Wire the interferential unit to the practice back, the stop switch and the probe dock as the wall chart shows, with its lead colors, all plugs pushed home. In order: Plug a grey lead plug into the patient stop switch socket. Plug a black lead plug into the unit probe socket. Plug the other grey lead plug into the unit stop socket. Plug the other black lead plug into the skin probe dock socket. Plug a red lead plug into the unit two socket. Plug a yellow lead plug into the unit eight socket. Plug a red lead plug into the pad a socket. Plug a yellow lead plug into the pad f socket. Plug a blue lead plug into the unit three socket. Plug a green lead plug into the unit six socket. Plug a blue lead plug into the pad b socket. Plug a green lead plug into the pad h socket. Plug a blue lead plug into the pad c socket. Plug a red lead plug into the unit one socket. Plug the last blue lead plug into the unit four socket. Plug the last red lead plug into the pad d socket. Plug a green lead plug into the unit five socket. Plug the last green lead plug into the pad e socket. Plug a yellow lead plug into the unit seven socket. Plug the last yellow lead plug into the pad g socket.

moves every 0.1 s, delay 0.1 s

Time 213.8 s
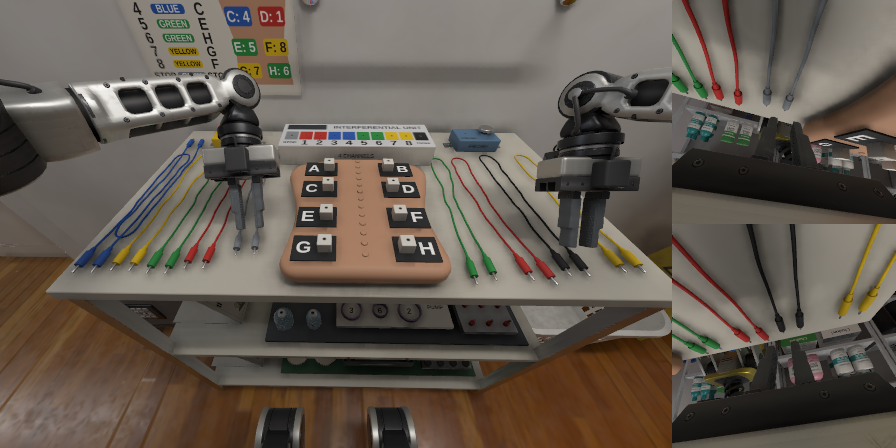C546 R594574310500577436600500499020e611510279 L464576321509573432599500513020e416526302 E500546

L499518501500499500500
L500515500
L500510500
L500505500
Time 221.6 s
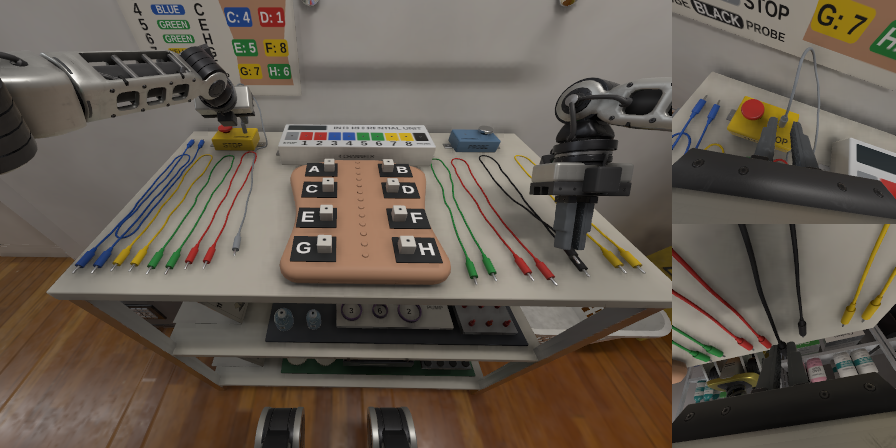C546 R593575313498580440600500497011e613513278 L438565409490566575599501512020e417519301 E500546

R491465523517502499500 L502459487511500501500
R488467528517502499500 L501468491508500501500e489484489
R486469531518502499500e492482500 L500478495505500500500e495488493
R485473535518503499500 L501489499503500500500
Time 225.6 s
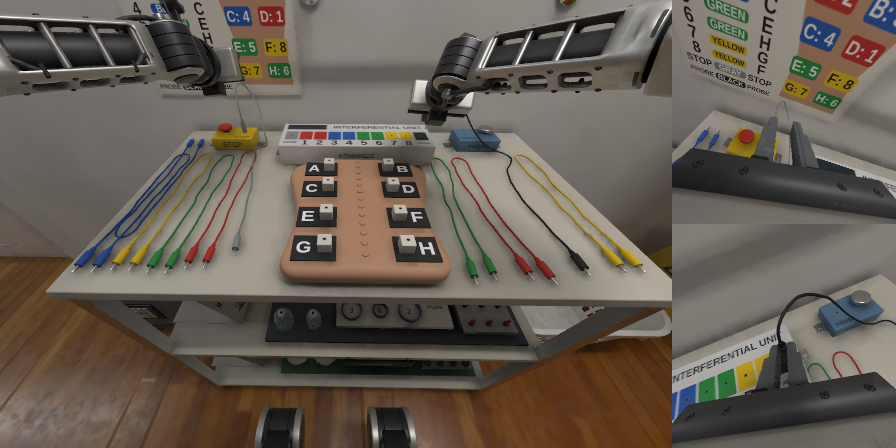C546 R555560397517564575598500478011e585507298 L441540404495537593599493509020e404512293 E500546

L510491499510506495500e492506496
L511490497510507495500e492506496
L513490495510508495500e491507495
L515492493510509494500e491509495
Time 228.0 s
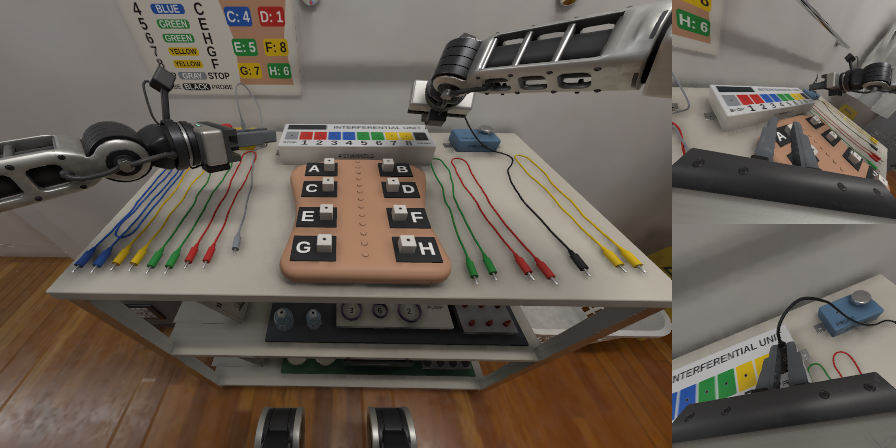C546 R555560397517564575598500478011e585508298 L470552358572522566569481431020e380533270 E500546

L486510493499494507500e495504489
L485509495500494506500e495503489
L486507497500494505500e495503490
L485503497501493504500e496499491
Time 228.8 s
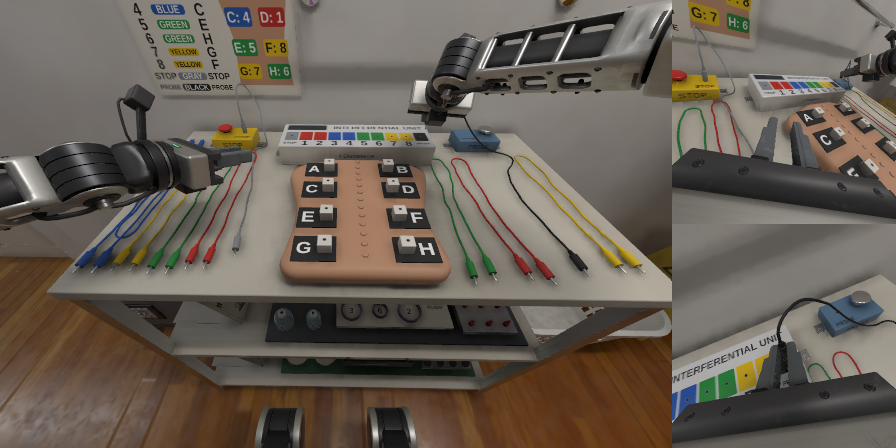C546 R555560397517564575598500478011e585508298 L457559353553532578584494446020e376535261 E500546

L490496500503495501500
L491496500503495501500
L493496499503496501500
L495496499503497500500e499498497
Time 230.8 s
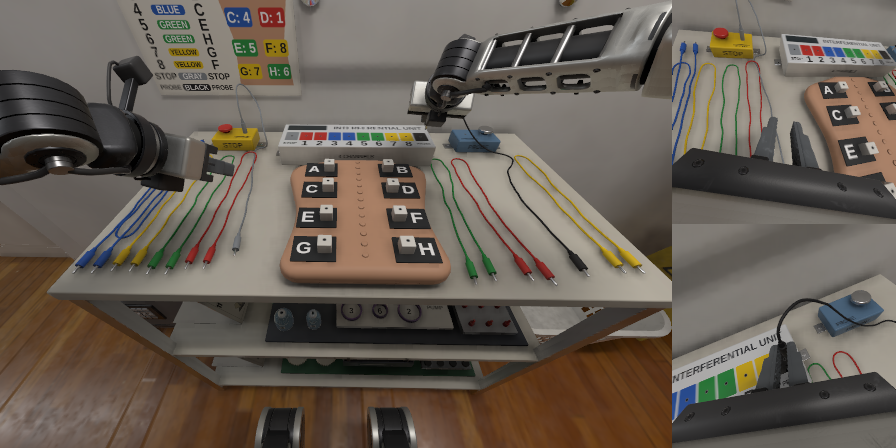C546 R555561397517564575598500478011e585508298 L453558340522569569595500469020e377528265 E500546

L502504487483495505500
L502504488483495505500
L502505489483495504500
L502505489483495503500
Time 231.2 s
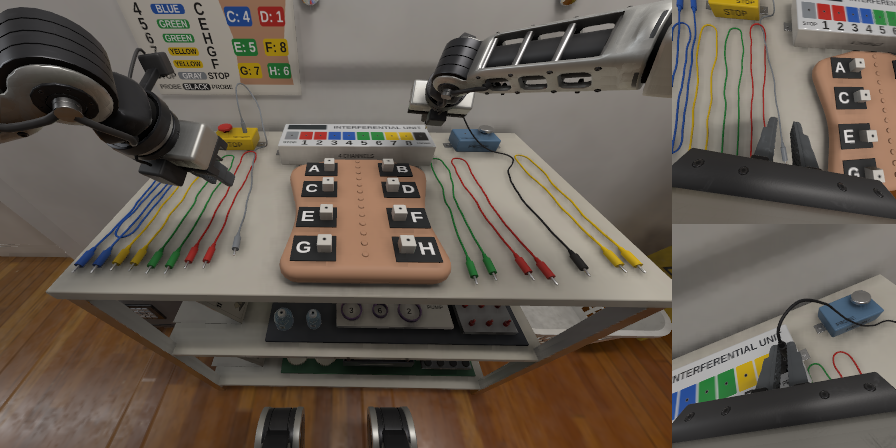C546 R555560397517564575598500478011e585508298 L454560334512586550597500477020e382523273 E500546

L502505489483495503500
L502505490483495504500
L502505491483495503500
L502506491483495502500
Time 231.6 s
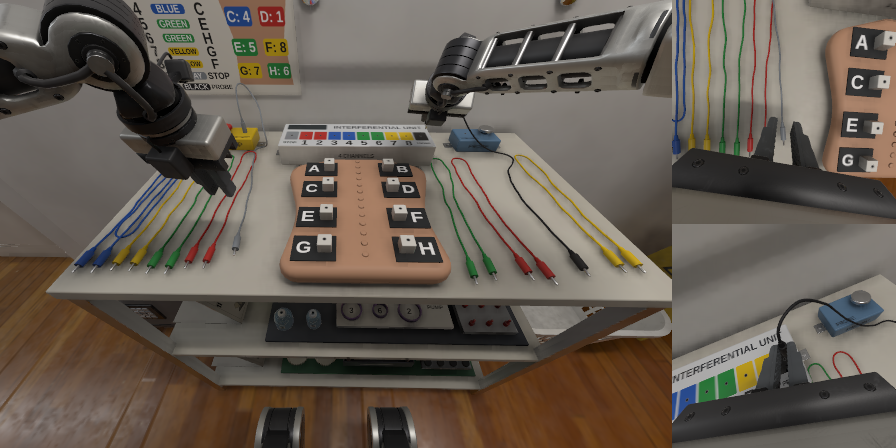C546 R555560397517564575598500478011e585508298 L454562329504596526599500484020e388521281 E500546

L501506492483495502500
L501506492483495502500
L501506493483495502500
L501507494483495501500e511499510
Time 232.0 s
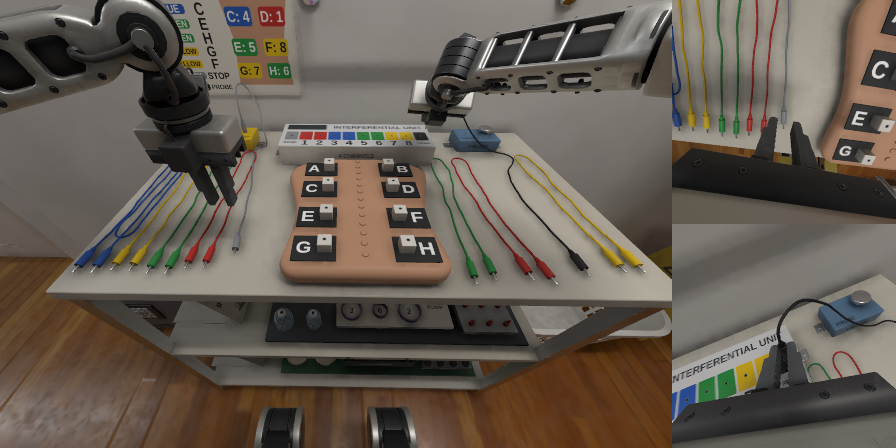C546 R555560397517564575598500478011e585508298 L455565326501600500600499492020e394521287 E500546

L501507494483495501500
L501506494483495501500
L501507495482495500500
L501507496483495500500e512500509
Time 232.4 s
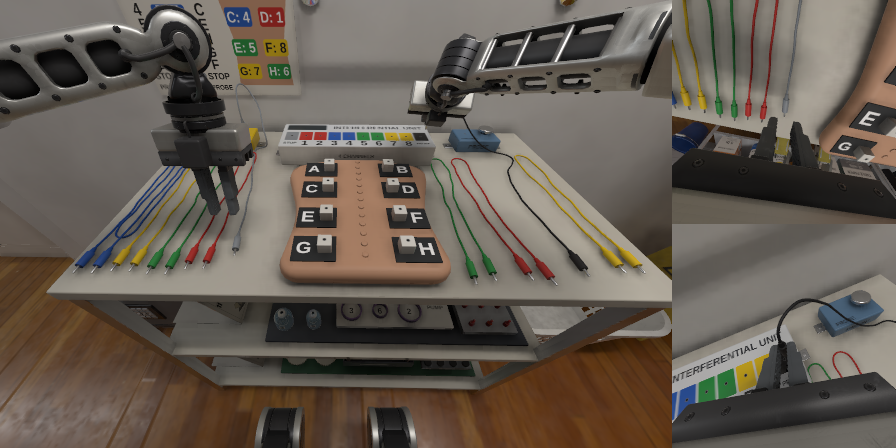C546 R555561397517564575598500478011e585508298 L455568323500596474600500500020e399522291 E500546

L501507496483496500500e512497508
L501507497483496499500e513497508
L500508498483495498500e512503508
L500506498485495499500e511504507
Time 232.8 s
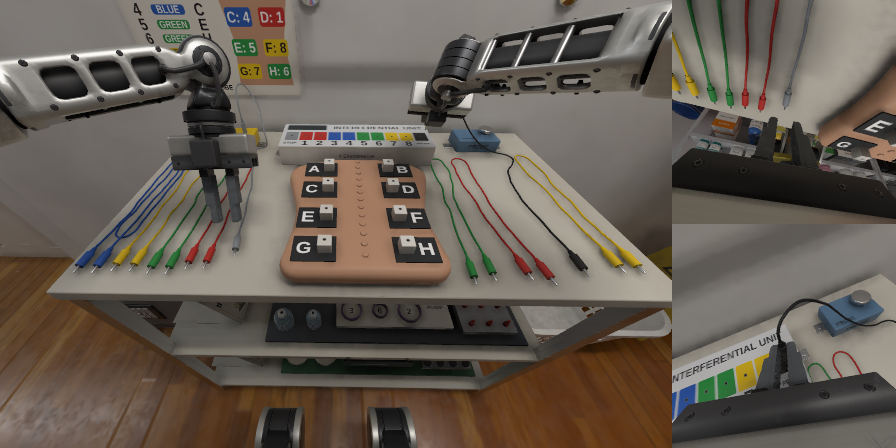C546 R555561397517564575598500478011e585508298 L456571321504586449600500507020e405521295 E500546

L500507498489497499500e509501505
L500507499493498499500e507503505
L500504500e503501502
hold
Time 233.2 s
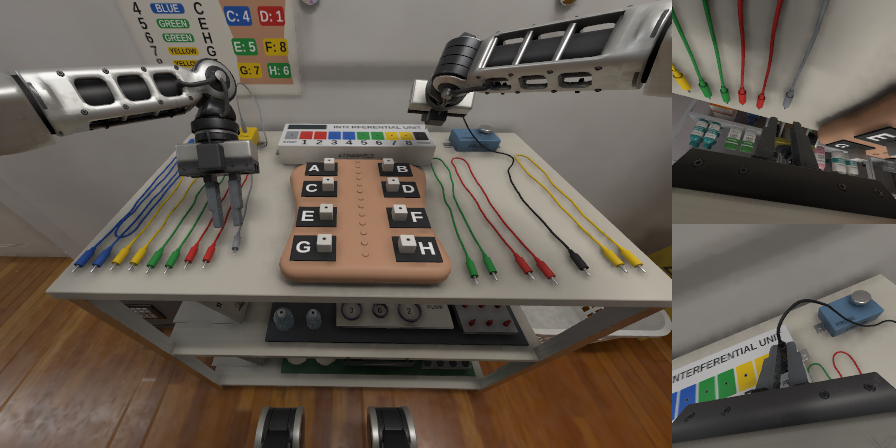C546 R555560397517564575598500478011e585508298 L456574321508577436599499512020e409523298 E500546

hold
hold
R496504500501500500500 L500507500
R493508501 L500515500499500501500
R495509501500501499500 L499519500
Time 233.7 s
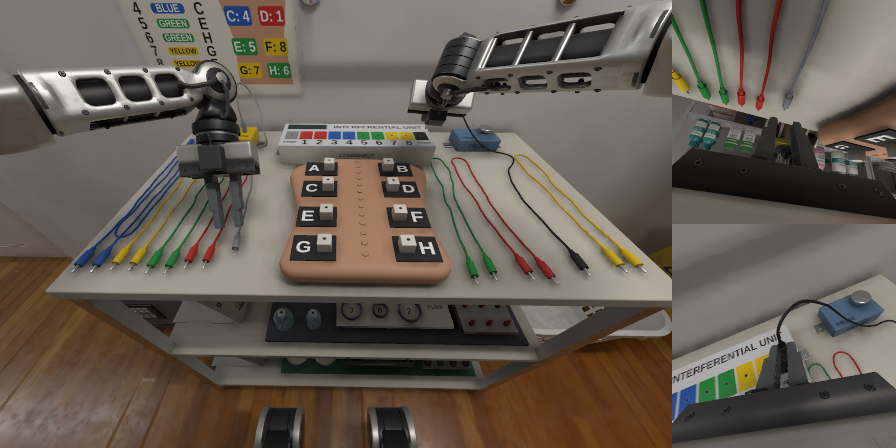C546 R554560397517564575598500478011e585508298 L456575321508577437599499512020e409523298 E500546

R499507500 L499518500
R500506500 L500514500
R500506500 L500510500
R500506500 L500506500
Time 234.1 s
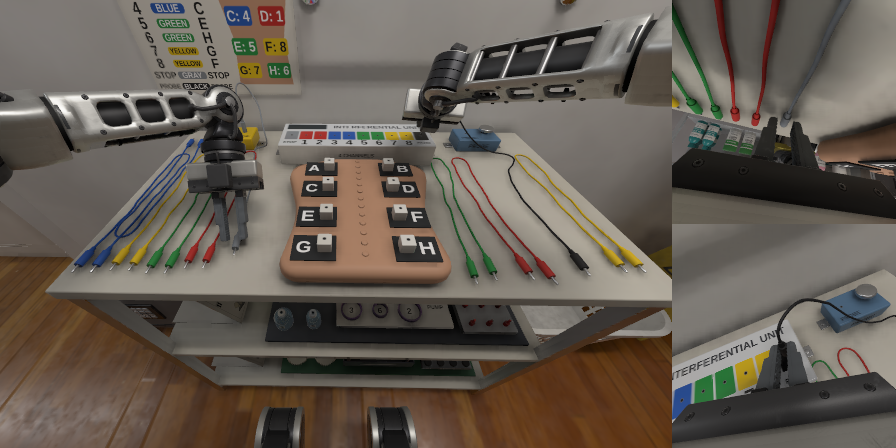C546 R553564397518563575597499477011e583509299 L456582321508576436599500512020e410526299 E500546

R500506500
R500505500
hold
hold
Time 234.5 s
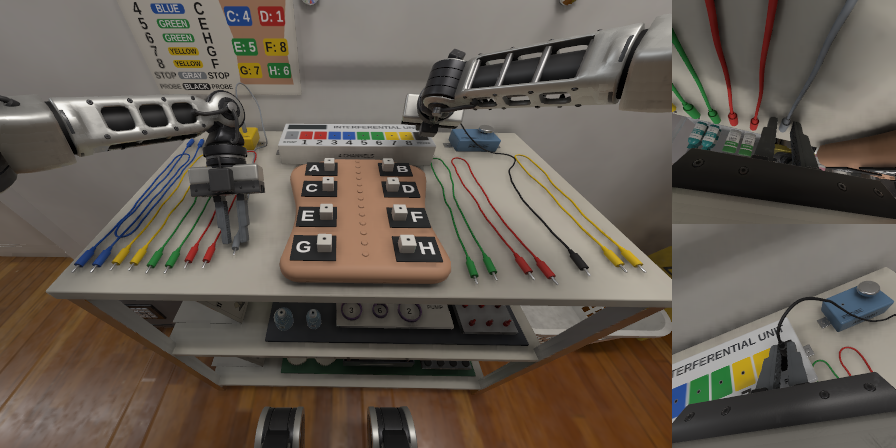C546 R553566397518563576597499477011e583510300 L456584321508576436599500512020e410527299 E500546

R500507499 L500500500500500500480
R500512498
R500514498
R500515498
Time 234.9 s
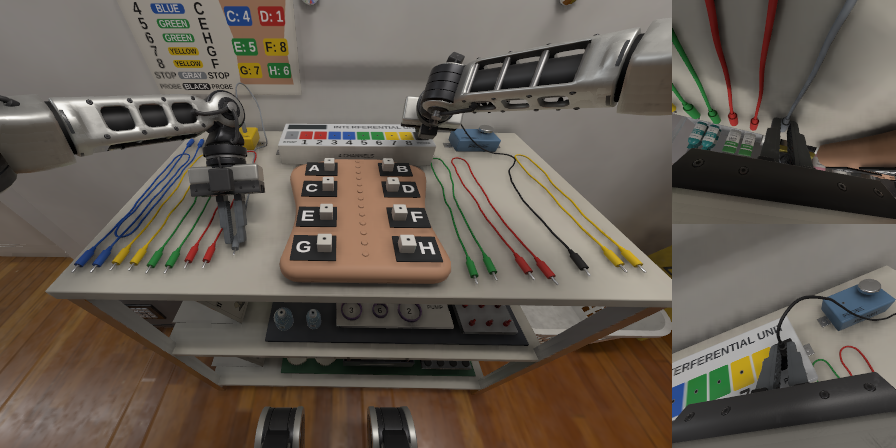C546 R553567397518562576597499477011e584511300 L456584321508577436599500512011e410527299 E500546

R500515498
hold
R500507498
R500502499
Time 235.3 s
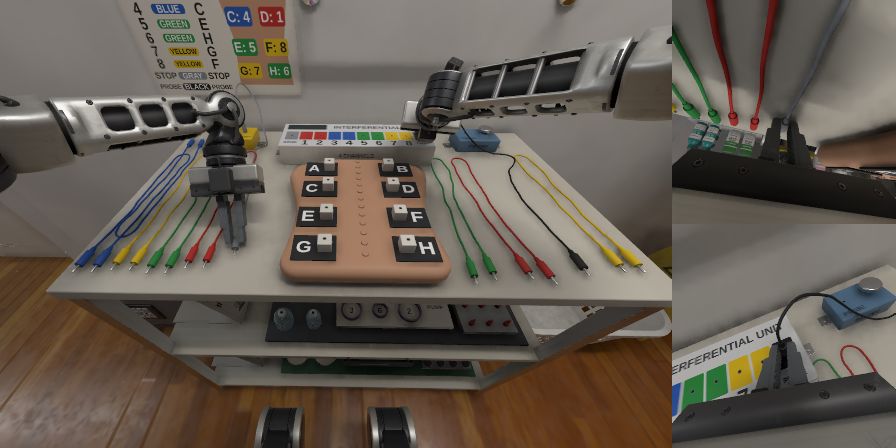C546 R553568398518561577597500477011e584512300 L456584321508577436599500512011e410527299 E500546

R500500500
R500498500
R500497500
hold
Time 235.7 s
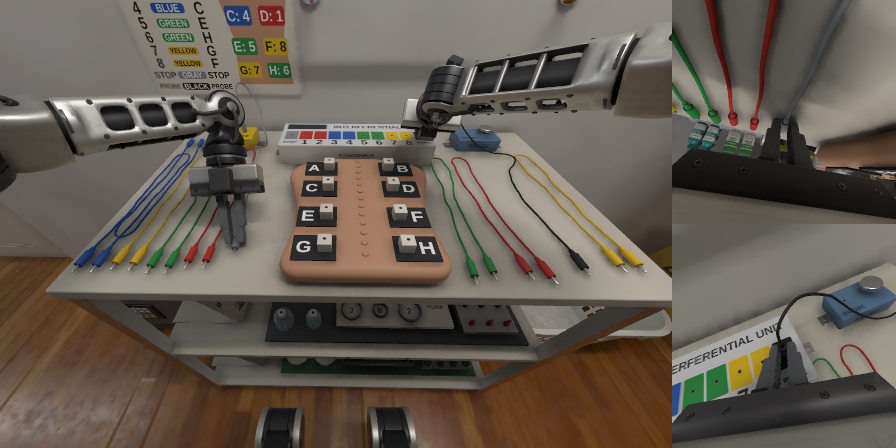C546 R553568397518563575597499477011e583512300 L456584321508576436599500512011e410527299 E500546

hold
R500497500501500500514
R500497500501500500510
hold
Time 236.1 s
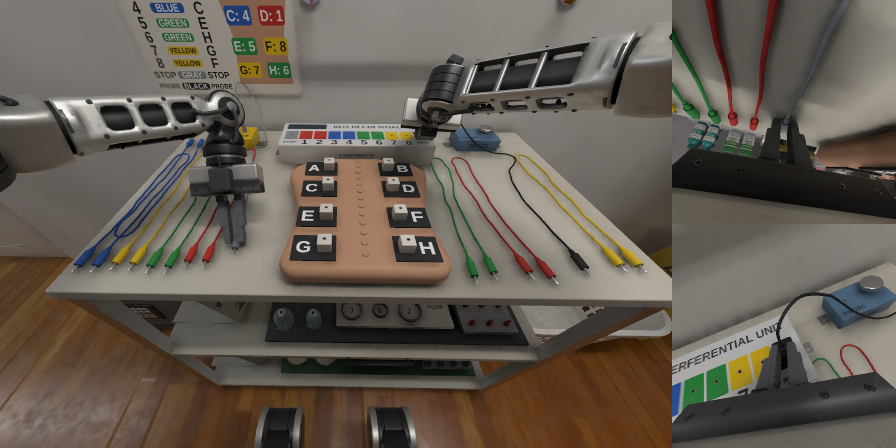C546 R553568397518564575597499477011e583512300 L456584321508576436599500512011e410527299 E500546

R500501499
R500496496 L500494501
R501486491e506487494 L500482502
R503479485496499501500 L501471505505499501500
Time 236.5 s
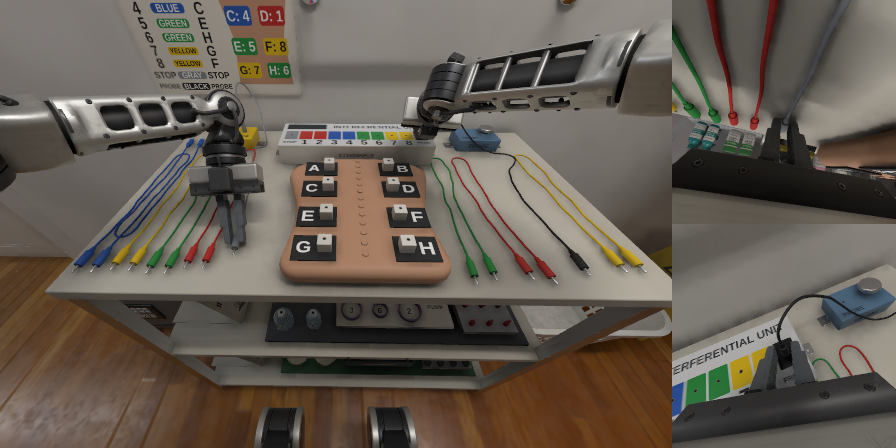C546 R553566397518563575597500477021e584511299 L456583321508576436599500512011e410527299 E500546

R506478480490499502500 L502465509511499501500
R508479476485498503500 L503463514515500502500
R510481473483498504500 L504464519517500502500
R514484470483498504500 L505466523517499502500
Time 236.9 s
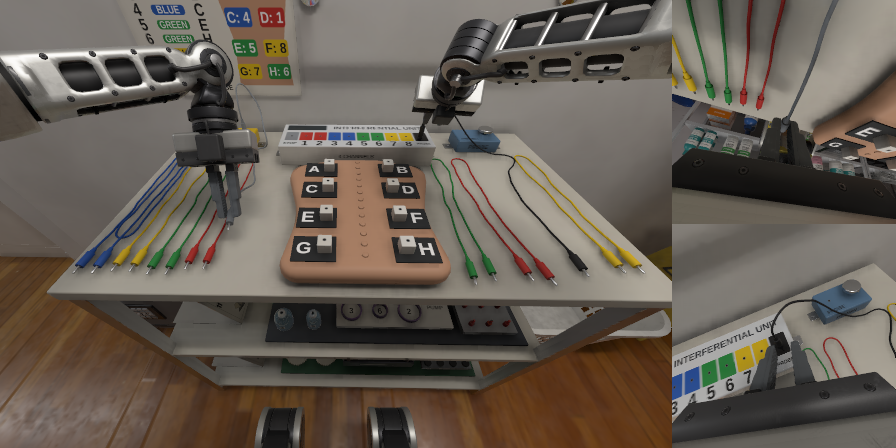C546 R556558388515573567598499479021e590504294 L456569325507585448599500513011e408518297 E500546

R516486467483498503500 L505468526517499502500
R518488464482498503500 L505471530517499503500
R519491463482498503500 L506474533518499503500
R521493462482498503500 L507477535518499502500
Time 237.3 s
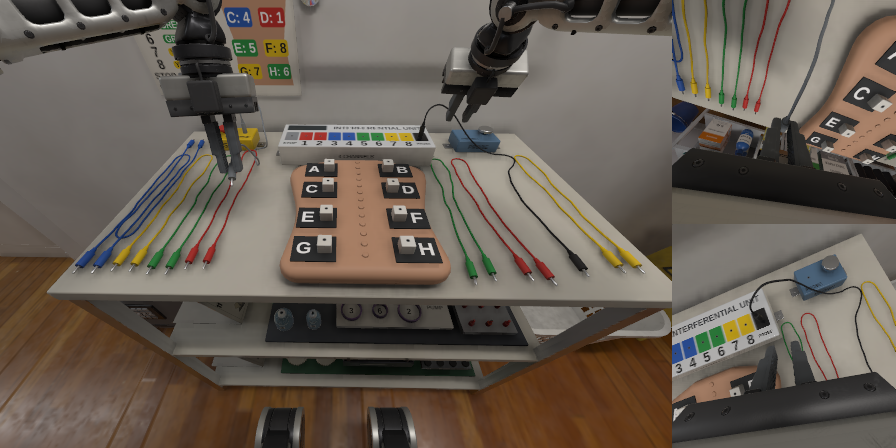C546 R562551374509588546598500482021e597501288 L459554337504596472599500514011e411509296 E500546

R523495460482498503500 L507479536517500502500
R524497459483498503500 L507482537517500503500
R525500459483498502500e515500484 L508486539518499503500
R525502460482499502500 L507489539518499503500
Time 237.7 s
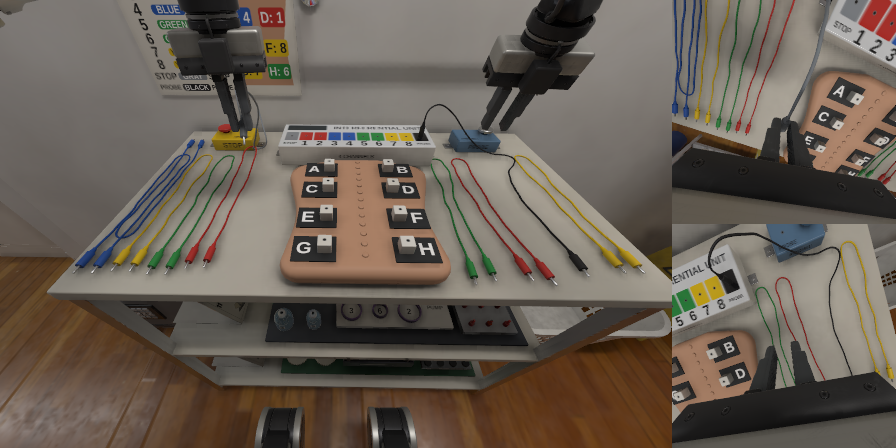C546 R572548356503597522599500486021e605501281 L462545353500600498599500515011e418503297 E500546

R525504460482499502500 L507492539518499503500
R526507461482498502500 L508494539518499502500
R525509462482498502500 L508497538517499502500
R523511464482499501500 L507502536517499503500
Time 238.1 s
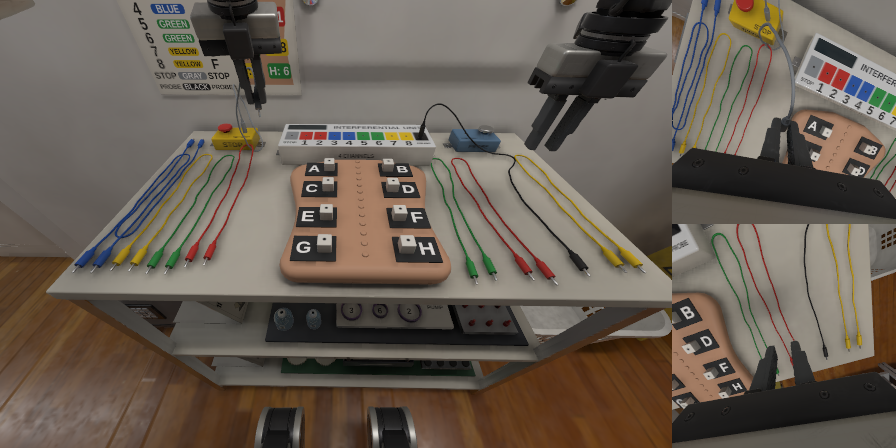C546 R583549339499600496599500489021e611503275 L465540370496597525599500517011e425501299 E500546

R522514465482499501500 L507506534518500504500
R521516468482498501500 L507509532518500503500e506503503
R520518471482498501500 L507512529518499503500
R517520474482498501500 L506515526518499503500
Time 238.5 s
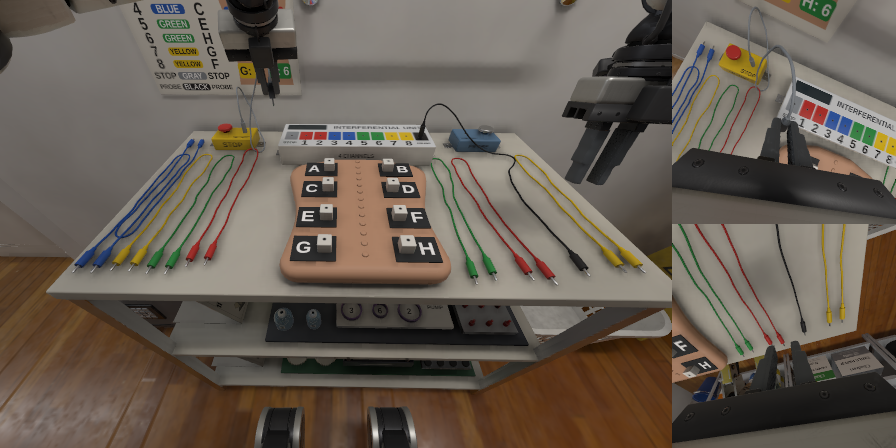C546 R593555323497595470600500492021e616507271 L468542385491587549598500518011e430502301 E500546

R515521478483498501500e500507504 L505519522517499503500
R512523482483498501500 L504524518516500503500
R509524487484499501500 L504528514514500502500
R506524492488499500500 L503528510509500501500
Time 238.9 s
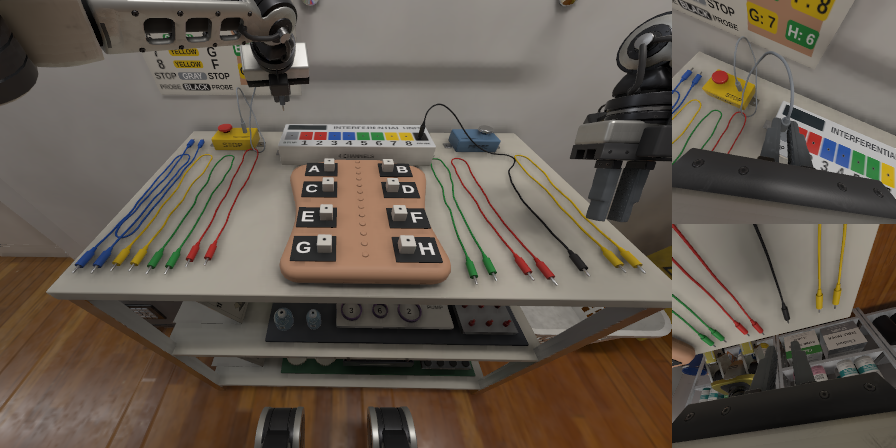C546 R599565313497584446600500495021e616511273 L471550395486570570598500519011e431506302 E500546

R503522495493499500500 L502525505504500501500
R501515497e498503504 L501518502
R500506499
hold
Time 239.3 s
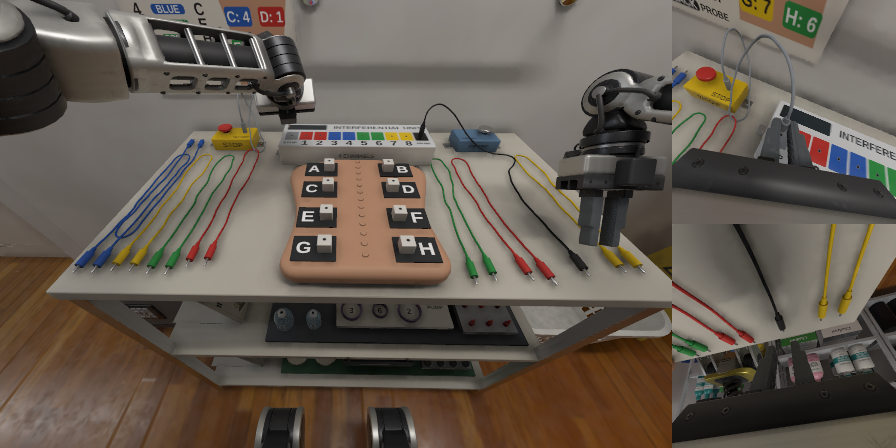C546 R601574310497576435600500496021e614515277 L472560398485564576598500519011e432511304 E500546

hold
hold
R501508501 L501504500
R502515501 L502508500
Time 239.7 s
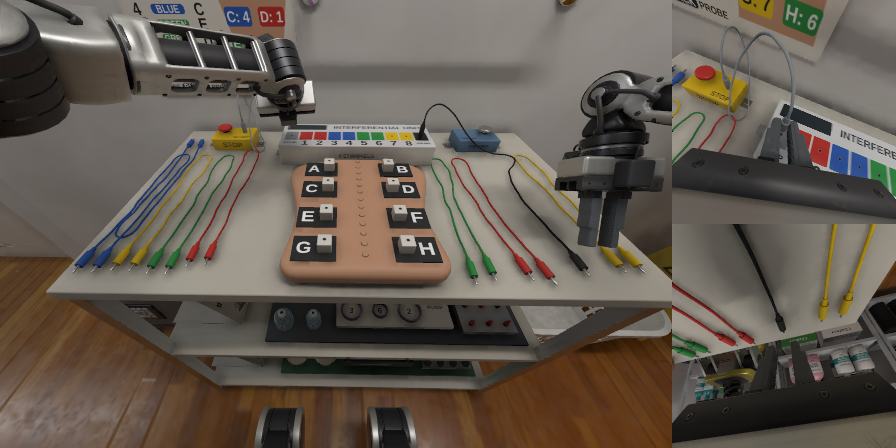C546 R601574311497577436600500496021e614515277 L472560398485564576598500519011e432512304 E500546

R502518500 L502509500
R501518500 L501507500
R500515500 L500507500
R500511500 L500506500
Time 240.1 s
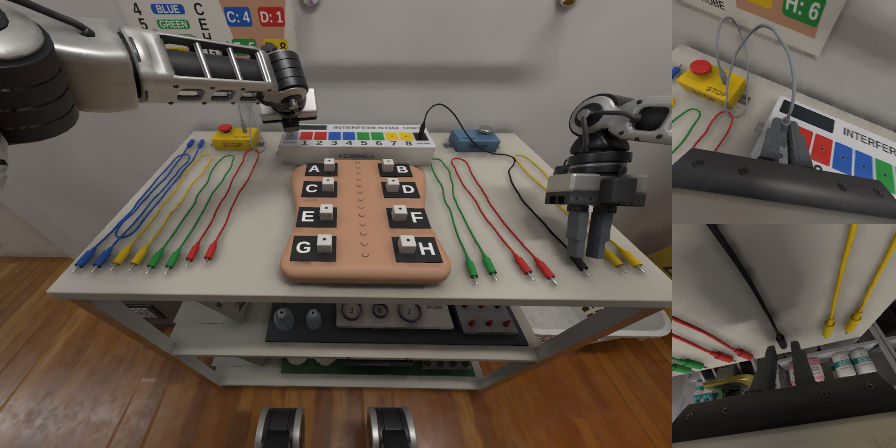C546 R602582311497577436600500496021e614518278 L472564398485564576598500519011e433513305 E500546

R500505500 L500506500
R500502500 L500506500
L500505500
L500503499
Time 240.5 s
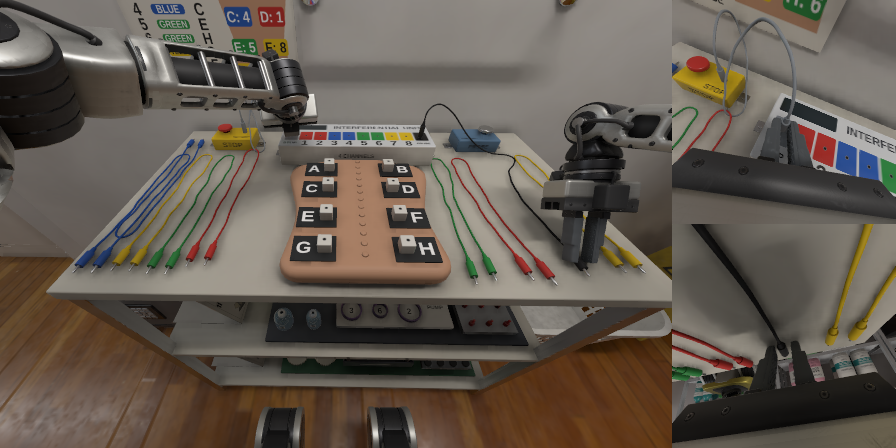C546 R602584311497577436600500496021e614519278 L472566399485563576598500519011e433515305 E500546

hold
hold
R500500500500500500479 L500507499
L500512499
L500514498
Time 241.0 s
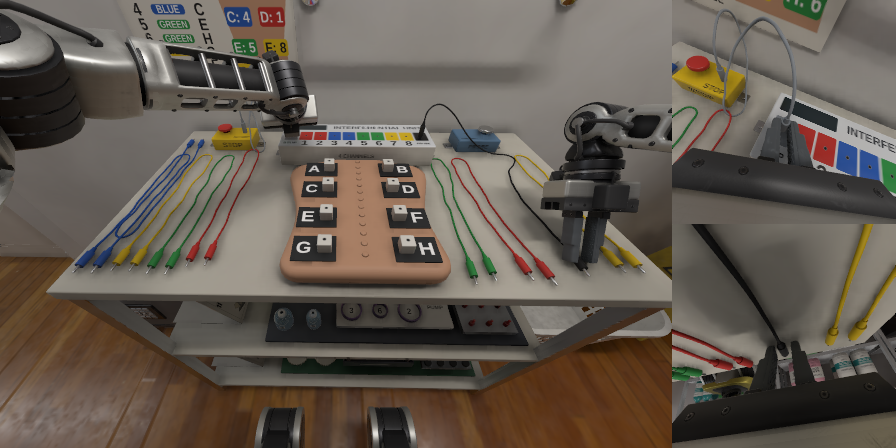C546 R602584311497577436600500496011e614519279 L472567399485563576598500519011e433515305 E500546

L500515498
L500515498
hold
L500507498
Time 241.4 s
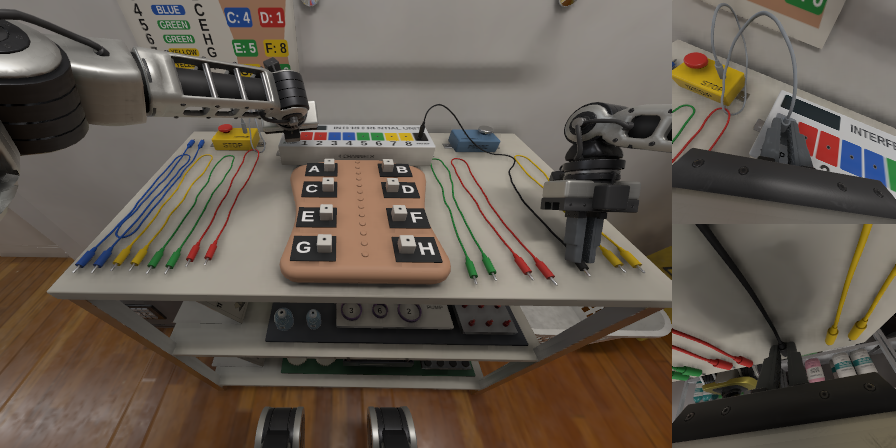C546 R602584311497577436600500496011e614519279 L472569399485562577598500519011e433516306 E500546

L500502499
L500500499
L500498500
hold
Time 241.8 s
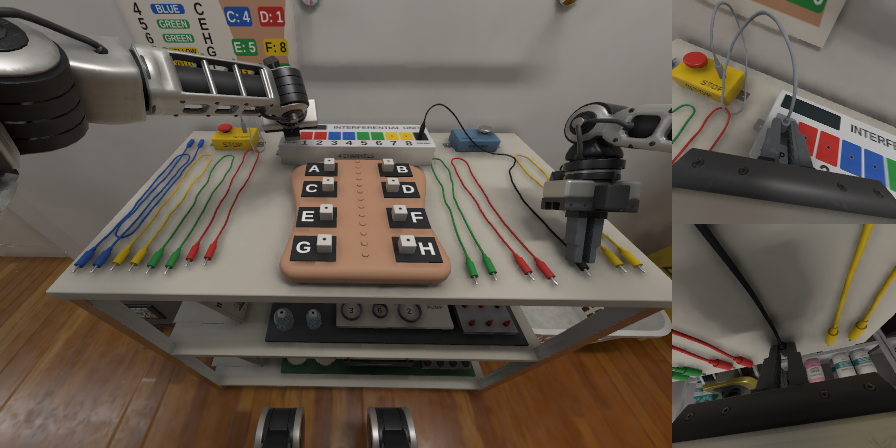C546 R602584311497577436600500496011e614519278 L472568399485563576598500519011e433516305 E500546

hold
L500498499500500500514
L500498499500500500509
hold
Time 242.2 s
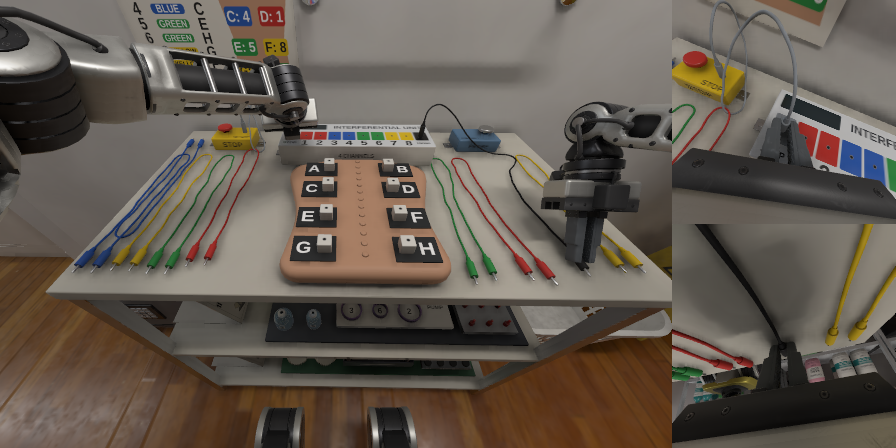C546 R602584311497577436600500496011e614519278 L472568399485564575598500519012e433516305 E500546

hold
R500498500 L500498499
R500488502 L500489493
R499476505502500500500 L499479487498500500500e493482495
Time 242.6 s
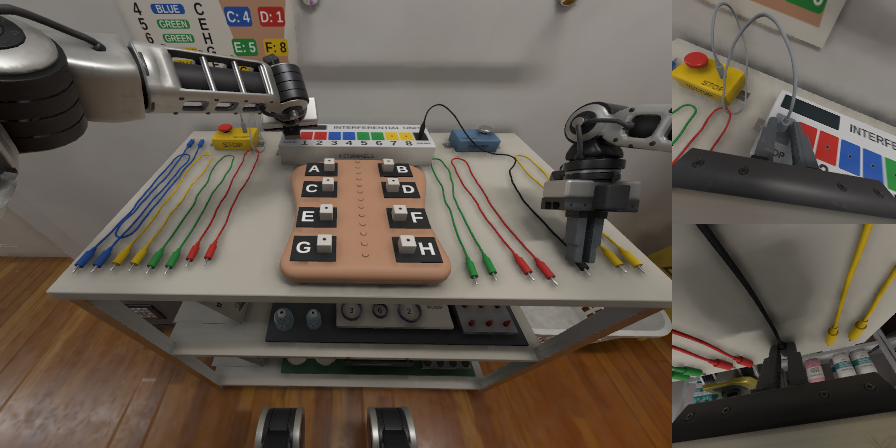C546 R602584311497577436600500496011e614519278 L472568398485564575598500519020e433515305 E500546

R498467509508499499500 L497475481492500498500
R498463515514497499500 L496477477485501497500
R497463522516497500500 L495480473482503497500
R496465527517497500500e497482496 L493482469481503497500
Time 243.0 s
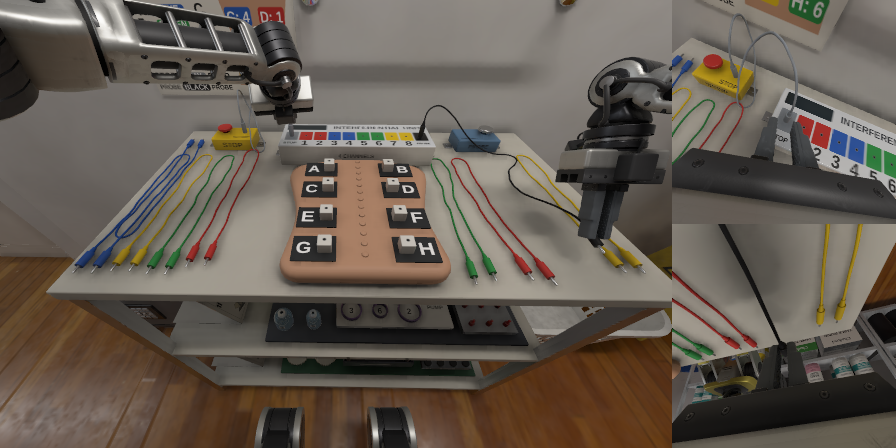C546 R601571315499584446600500498011e615513275 L471558390488573568598500518020e428508302 E500546

R496467532517497500500e493482500 L491485466481503497500
R495470537518497500500 L490487464481503497500
R495474541518497500500 L488490462481502498500
R495476544517497500500 L487492460481502498500
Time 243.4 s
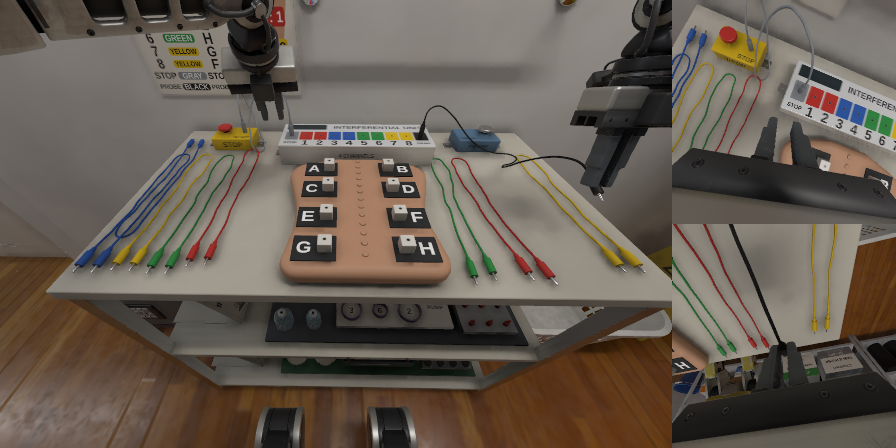C546 R599556329501595470600500502011e613506275 L468550376494589545599500514020e421503298 E500546

R494479547517497501500 L486495459481502498500
R494482549518497501500 L485498459481502498500
R494485550518497501500 L485501459481503498500
R494488551518497501500 L486503459481503498500
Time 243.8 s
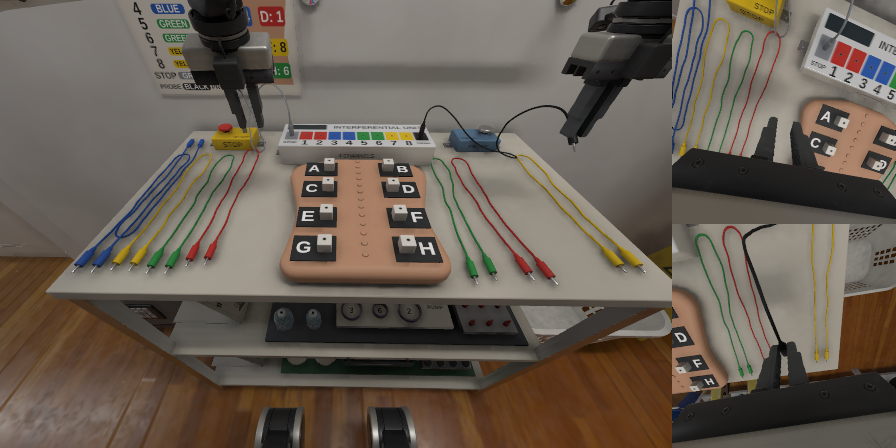C546 R597546350500600496600500507011e605502281 L461548358498598519599500511020e414501295 E500546

R495492552518497502500 L485506459481502499500e486502493
R495496551518497502500 L485509460481502499500e487503494
R494499550519497502500 L486511463481502499500
R494502549519497502500 L486514465480502499500
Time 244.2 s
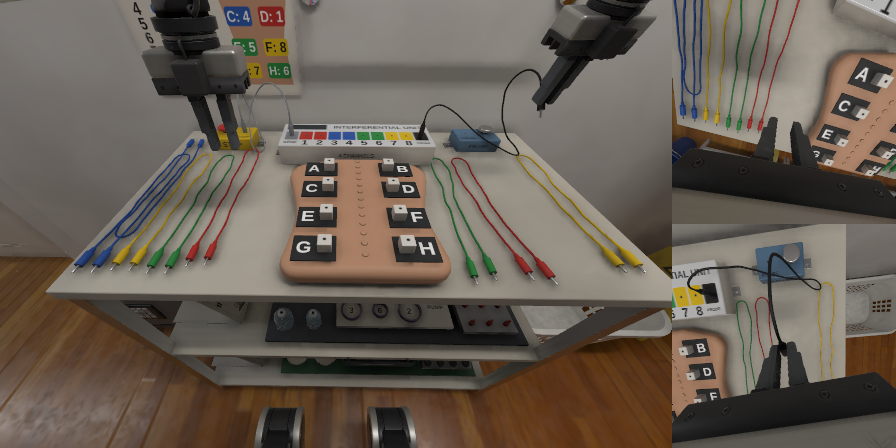C546 R594541372497597522599500511011e597504290 L455550340501600491600500506020e407503291 E500546

R496506547518497502500 L487517467480502499500
R496509544518497502500 L488519470481503500500
R496513540518497503500 L490521474481503500500
R497517537518497503500 L492523478481502500500e501511505
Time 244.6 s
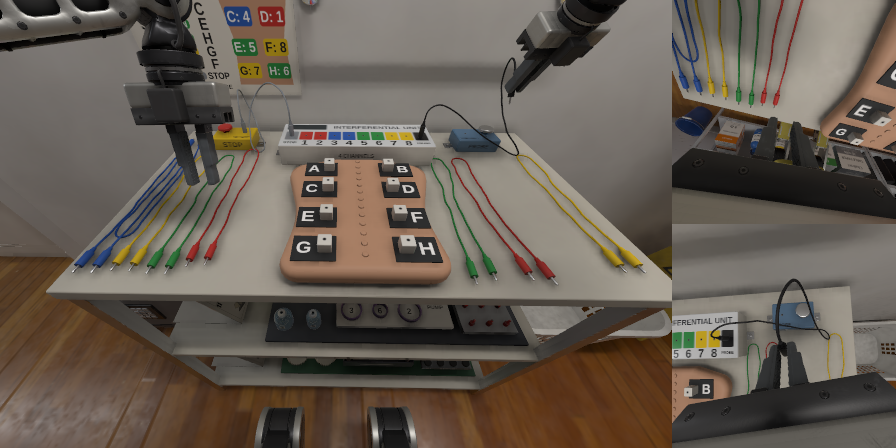C546 R592543393492588547599500516011e590509296 L449557325501593463600500502020e402508290 E500546

R498521532518497503500 L493525483482502500500e505508506
R498525527517497504500 L495526488484502500500e508512509
R499530521515498504500 L497525492489501500500
R499533516511498503500 L498521496495501500500
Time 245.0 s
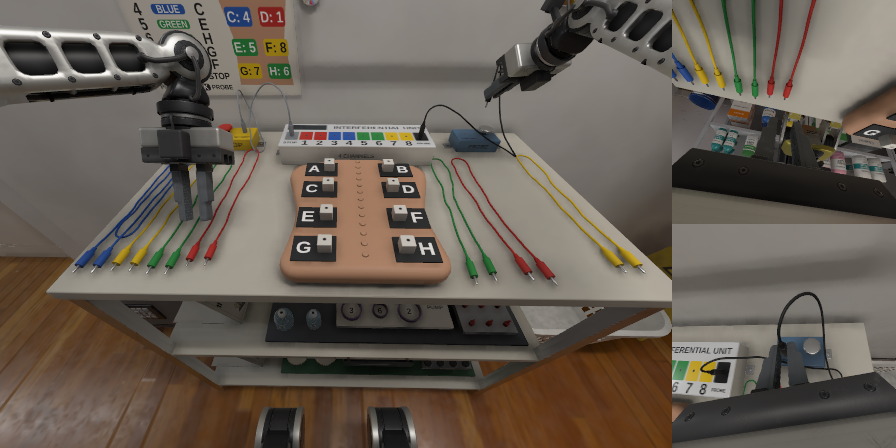C546 R590552407486572568598500521011e591519298 L446568317499579439600500499020e404514293 E500546

R499530510506499501500 L499512499
R500525505502500500500 L500504500
R500514502
hold
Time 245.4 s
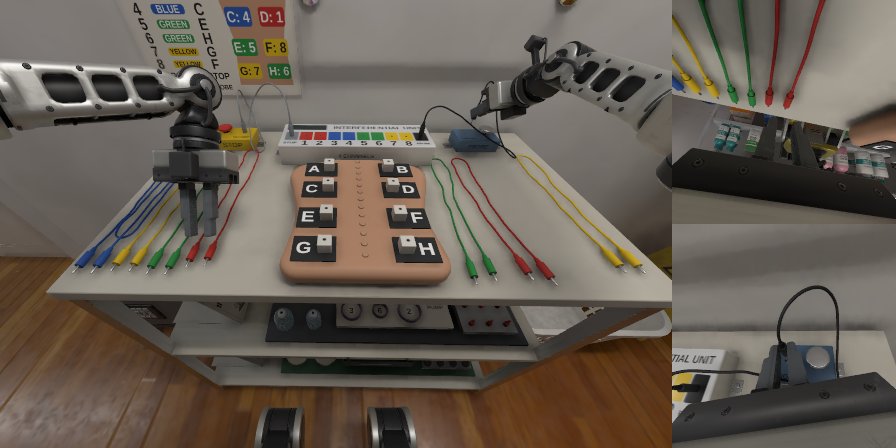C546 R590565412483564575597500522011e591528299 L446574316499576435600500498020e405517295 E500546

hold
hold
R497504498 L500507500
R495508497 L500514500
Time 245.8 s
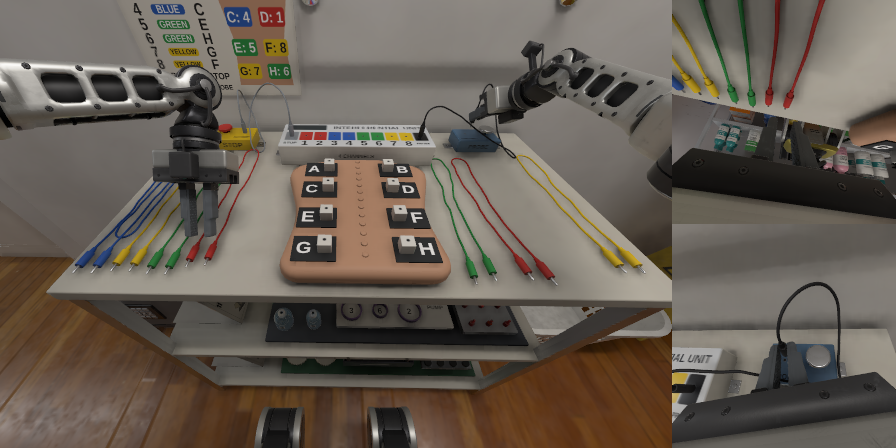C546 R590566412483564575597500522011e590529299 L446574316499577436600500498020e404517295 E500546

R496509498 L500518500
R499508499 L501519500
R500506500 L501515500
R500505500 L500511500
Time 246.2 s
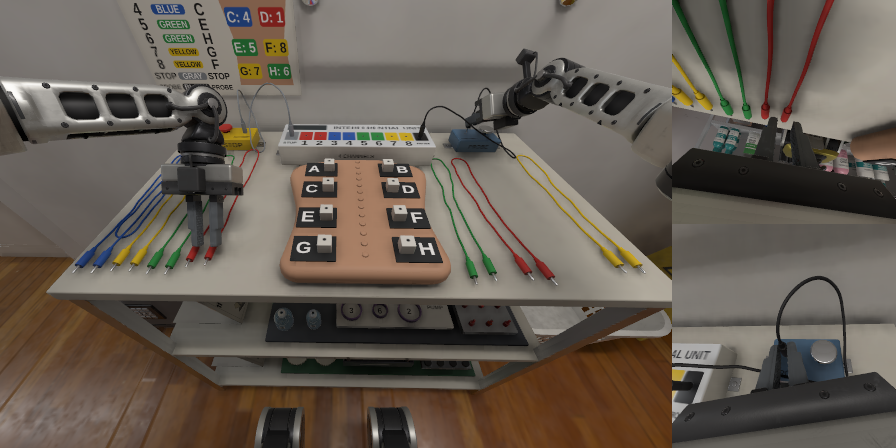C546 R589569411483564575597500522011e593530298 L446581316499576436600500498020e405520295 E500546

R499506500
R500507500 L500502500
hold
hold
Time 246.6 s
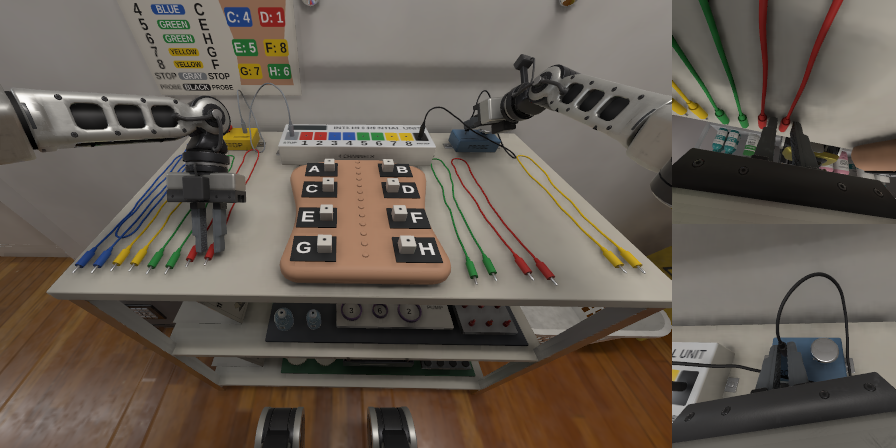C546 R589571411483563575598500522011e592531298 L446584316499577436600500498020e405522296 E500546

hold
hold
R500507499 L500500500500499500480
R500512498
R501514498
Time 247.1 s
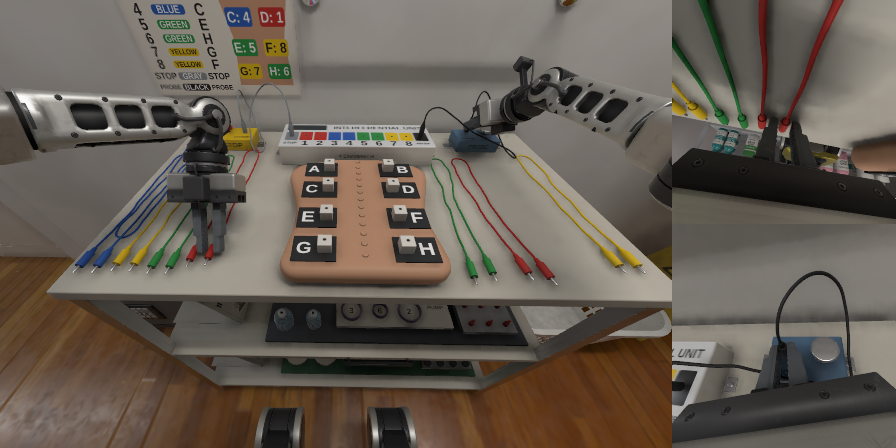C546 R589572411483563576598500522011e592532298 L446584316499577436600500499011e405522296 E500546

R501517498498499500500
R501516498 L500500501
hold
R500509498
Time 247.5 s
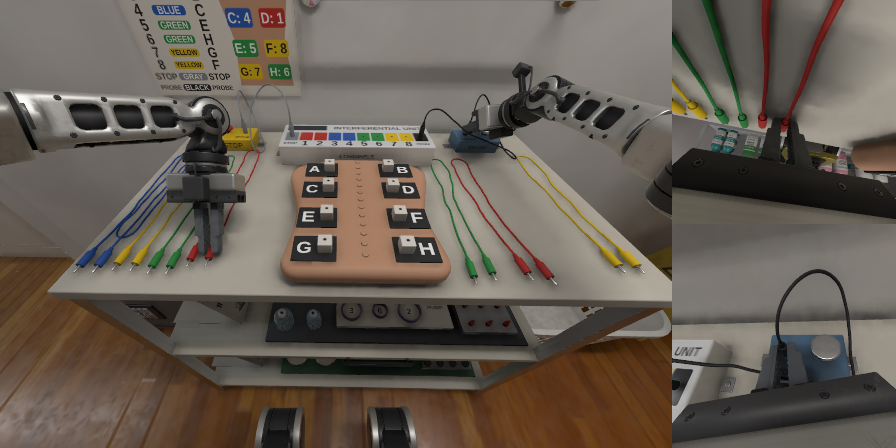C546 R589574412482561577597500523011e593533298 L446584316500577436600500499011e405522296 E500546

R500504499
R500502499
R500500500
hold
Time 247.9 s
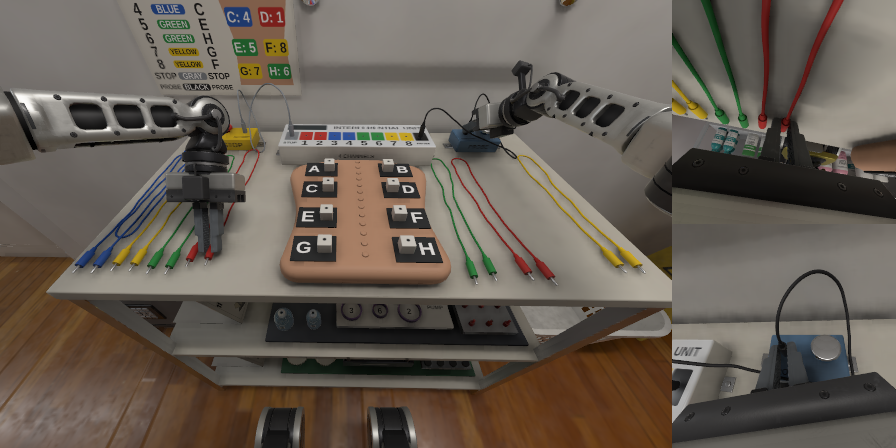C546 R589573411482563576597500523011e592533298 L446584316499576436600500499011e405522296 E500546

hold
R500500499500500500514
R500500499500500500509
hold
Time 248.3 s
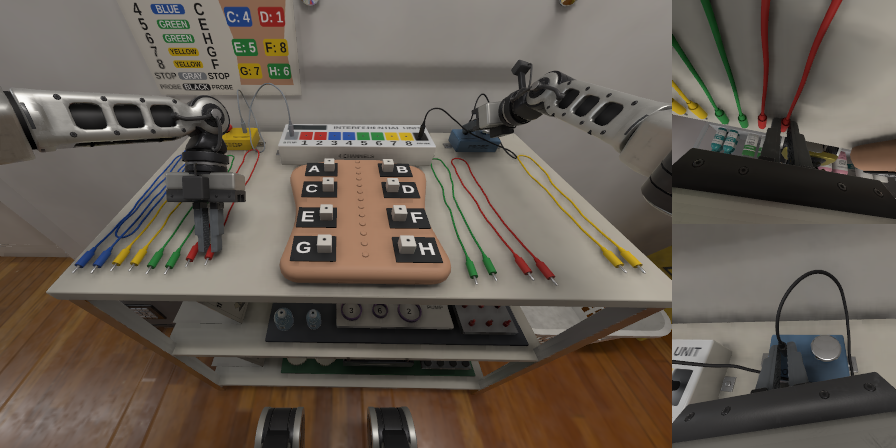C546 R588574411482563575597500523015e592533298 L446584316499577436600500499011e405522296 E500546

hold
R501498499 L500498500
R502489494 L501488501
R503480488499500500500e518481488 L502476503502500500500
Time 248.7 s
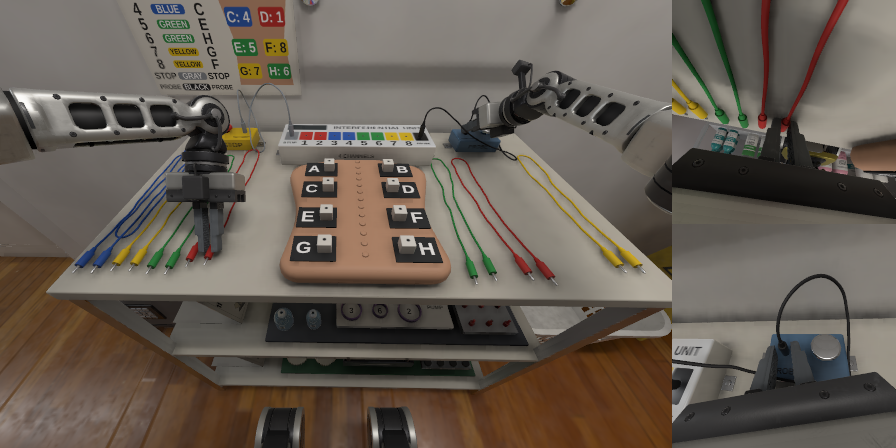C546 R589573411482564575597500523020e592532298 L446584316499577436600500499011e405522296 E500546

R505476481493501499500 L504468508508500500500
R506477476487502497500 L506464512513500500500
R507479471484503496500 L509463517516500500500e500473493
R509481467483503497500 L511464522517500500500e505473495
